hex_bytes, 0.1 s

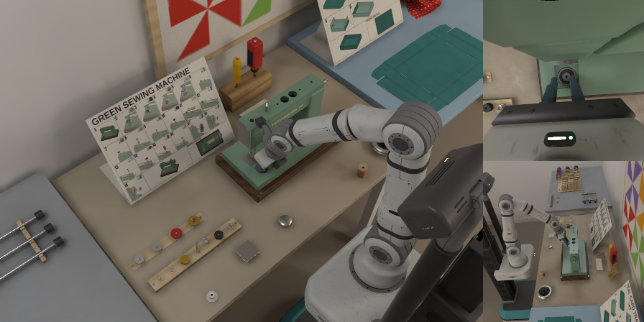R 71 1208 913, -24 93 27, 75 0 66, 24. Base. Camera 2079, 0 79 61, 100 0 0

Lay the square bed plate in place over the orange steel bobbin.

7787007BA7FE7E1801C8A800800800
